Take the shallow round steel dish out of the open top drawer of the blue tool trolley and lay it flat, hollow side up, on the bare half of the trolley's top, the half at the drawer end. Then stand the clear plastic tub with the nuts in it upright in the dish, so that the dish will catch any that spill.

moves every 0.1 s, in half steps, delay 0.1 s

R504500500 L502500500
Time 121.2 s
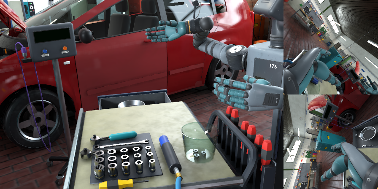C520 R514543560412486454452539579096t515488623i521606624m504606625r487607622l472604602e575573617 L564569441450490586585510551096t515512623i521394624m504394625r487393622l472396602e646630432

R505500511506496497500t500503501i500498501m500499500r500497500l500498501
R511502527513488491500t500512503i500494502m500496500r500494500l500496502
R518506544517482488500t500505501i500496501m500495500l500497501
R518512556522480486500t500502501i500497501m500499500r500496500l500498501
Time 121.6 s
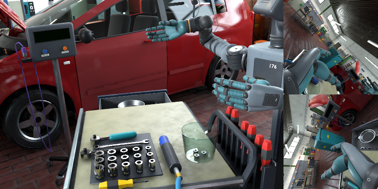C520 R515544563415493448449536578093t515495625i521602626m504604625r487602622l472601604e585571620 L563569441450490586585510551096t515512623i521394624m504394625r487393622l472396602e646630432

R514518560526478487500t500510502i500494502m500497501r500497500l500498501
R512524560527476487500t500501500i500503499m500497500l500498502
R510532559529476489500t500501499i500501499m500496500r500496500l500496502
R508538559531478491500i500500498m500496499r500496500
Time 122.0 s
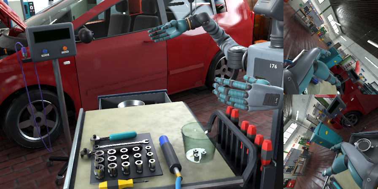C520 R518549574424510436441528575083t515500626i521597627m504601626r488599622l472599605e608576624 L564569441450490586585510551096t515512623i521394624m504394625r487393622l472396602e646630432

R504546559531478493500t500500499i500497499m500495500r500495500l500496502
R500554556531478493500t500503500i500496500m500495500r500496500
R496562556533480495500t500504500i500494500m500495500r500495500l501496502
R494568554534482498500t500504500m500495500r500496500
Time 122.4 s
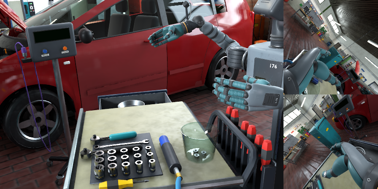C520 R518562589438531428428514568080t515500625i521595625m504594625r488593622l472594607e617583623 L563569441450490586585510551096t515512623i521394624m504394625r487393622l472396602e646630432

R491576551536482500500t500504500i500495500m500495500r500495500l500496501e500538496
R489582549536482502500t500504500i500495500m500495500r500496500l500497501
R485586547536482502500t500504500i500495500m500495500r500495500l500495501
R481590544536484502500t500504500i500495500m500495500r500496500l500496500
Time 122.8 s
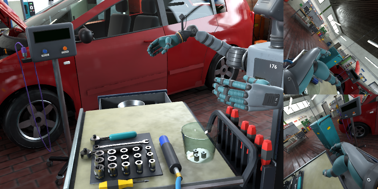C520 R516580600448549430419497558068t515505625i521588625m504588625r488587622l472590609e618592622 L563569441450490586585510551096t515512623i521394624m504394625r487393622l472396602e646630432

R480592540536486504500t500504500i500495500m500495500r500495500l500495500
R478592536536488504500t500504500i500495500m500495500r500496500l500496500
R477592532538490502500t500504500i500495500m500495500r500495500l500495500e484524496
R475592528538490500500t500504500i500495500m500495500r500496500l500496500e482522496
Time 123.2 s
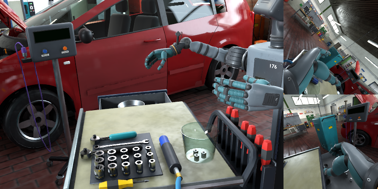C520 R510601609454566441413481546057t515510625i521581625m504581625r488581622l473583609e617598621 L563569441450490586585510551096t515512623i521394624m504394625r487393622l472396602e646630432

R475586524538492500500t500504500i500495500m500495500r500495500l500495500e482514498
R476580522538496500500t500505500i500495500m500495500r500496500e484506500
R476572516538498498500t500504500i500495500m500495500r500495500l500495500e481496504
R477564510539498496500t500505500i500496500m500496500r500496500e479490506
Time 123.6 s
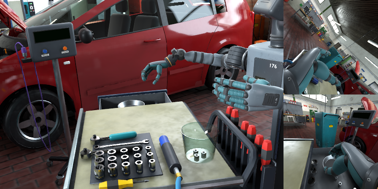C520 R504621615457581459411470534045t515515625i521575625m504575625r488575622l473577609e612601621 L563569441450490586585510551096t515512623i521394624m504394625r487393622l472396602e646630432

R479556508539502494500t500505500i500495500m500495500r500495500l500495500e477488506
R481548506537504492500t500505500i500496500m500496500r500496500l500496500e474494503
R484540500535504492500t500505500i500497500m500497500e472500501
R484532498535506492500t500505500e470506499
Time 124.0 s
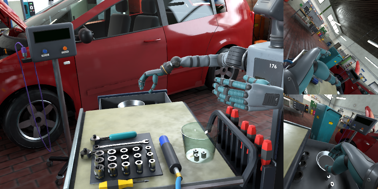C520 R499634618462591485409466526034t515520625i521569625m504569625r488570622l472572609e607600622 L563569441450490586585510551096t515512623i521394624m504394625r487393622l472396602e646630432

R486522499533506491500t500509498i500495499m500497499e470508497
R490512497527504493500t501515496i500492498m500496499e474506497
R496506500517504496500t499500500i500501500m500501500
Rt500495502m500502501
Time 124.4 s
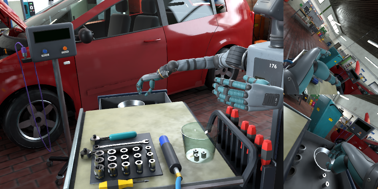C520 R496639618467594506408466521017t516533622i521563624m504566624r488569622l472571609e601601621 L563569441450490586585510551096t515512623i521394624m504394625r487393622l472396602e646630432

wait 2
Rt500499500
hold
R504498498
R506496499
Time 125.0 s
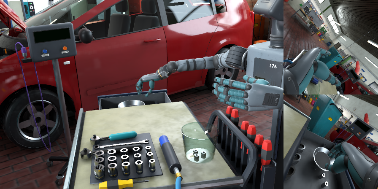C520 R496639618467594508408466522028t515525625i521568625m504568626r488569622l472571609e601601621 L563569441450490586585510551096t515512623i521394624m504394625r487393622l472396602e646630432

hold
hold
R500502500
R498522498
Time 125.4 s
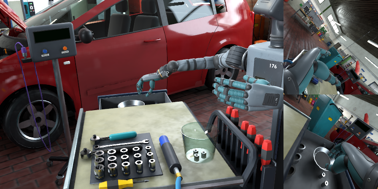C520 R497639618467594508408466522028t515525625i521568625m504568626r488569622l472571609e601601621 L563569441450490586585510551096t515512623i521394624m504394625r487393622l472396602e646630432

R494544495
R492562497e485520492
R490570497e481530488
R490564499e481530486
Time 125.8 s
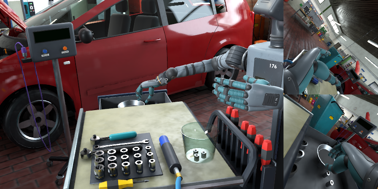C520 R495648618467594508408466522028t515525625i521568625m504568626r488569622l472571609e599603620 L563569441450490586585510551096t515512623i521394624m504394625r487393622l472396602e646630432

R492552499e483524488
R496538502e487520491
R498528502e491518491
R500514500
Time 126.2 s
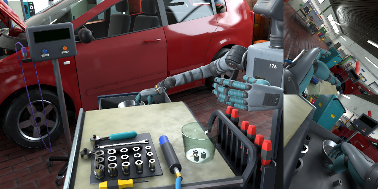C520 R492661618467594508408466522028t515525625i521568625m504568626r488569622l472571609e596609618 L563569441450490586585510551096t515512623i521394624m504394625r487393622l472396602e646630432

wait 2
Rt500504500i500498500m500497500r500497500l500497500
Rt500506500i500496500m500495500r500495500l500495500
Ri500496500m500494500r500495500l500495500
Rt500505500i500496500m500494500r500495500l500495500
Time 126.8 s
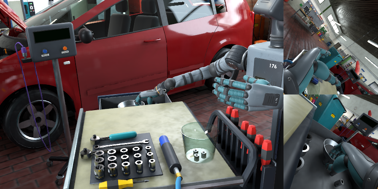C520 R492663618467594508408466522023t515528625i521566625m504566626r488566622l472568609e596610617 L563569441450490586585510551096t515512623i521394624m504394625r487393622l472396602e646630432

Rt500505500i500496501m500494500r500495500l500495500
Rt500500499i500496500m500494499r500495500l500495500
Ri500494500m500494500r500495500l500495500
Ri500494500m500495500r500495500l500495500
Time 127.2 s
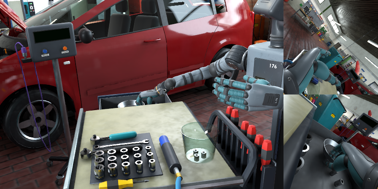C520 R492663618467594508408466522014t515532625i521562626m504559626r488561622l472563609e596610617 L563569441450490586585510551096t515512623i521394624m504394625r487393622l472396602e646630432

Ri500499500m500495500r500495500l501500500
Rt500506499i500496498m500499499r500494500l501499500
Rt502521493i500490495m500496497l500498500
Rt504533486i499482492m500493495l500498499
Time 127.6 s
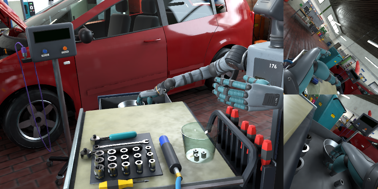C520 R492662618467594508408466522011t515530624i521558626m504554626r488554622l473560609e595610617 L563569441450490586585510551096t515512623i521394624m504394625r487393622l472396602e646630432

R502494500t504534484i499480492m500492496l500497499
R502474500500500500500i499479491r500499500
R502448500t502532485i497478491
R500422498i495478490r501495497e503466514
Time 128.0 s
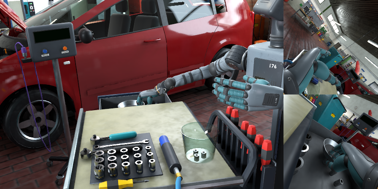C520 R493661618468594507408467522005t518534623i525558626m503551624r488551622l474560609e596609618 L563569441450490586585510551096t515512623i521394624m504394625r487393622l472396602e646630432

R500404498r501494497e505464515
R502400498e503466512
R502406498t500532484r500498499e499472508
R502424500e497478506
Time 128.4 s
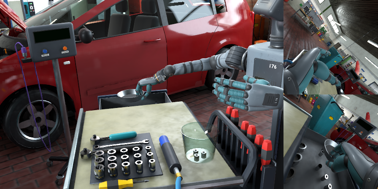C520 R492645618468594507408467522005t518535623i521558626m503551624r488549621l473558609e597601621 L563569441450490586585510551096t515512623i521394624m504394625r487393622l472396602e646630432

R502446500e498486504
R502472500e494498499
Re498500500
hold
